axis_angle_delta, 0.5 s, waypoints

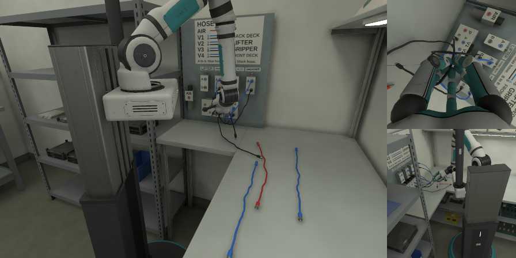R 375 392 204, -4 87 -49, 58 42 70, 10, tips 0 -12 147, 12 -4 147, 8 11 147, -7 11 146, -12 -4 147. Base. Camera 224 -713 530, 1 93 -37, 100 -2 -2

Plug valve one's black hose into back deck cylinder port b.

position: 0.0 0.0 -1.0; rotation: -0.60 0.80 -0.01 0.3; gripper: 1.2; index: 0.0 0.0 0.0; middle: 0.0 0.0 0.0; ring: -1.0 -0.7 -0.1; little: 1.6 1.0 -1.2
base: 0.0 0.0 0.0
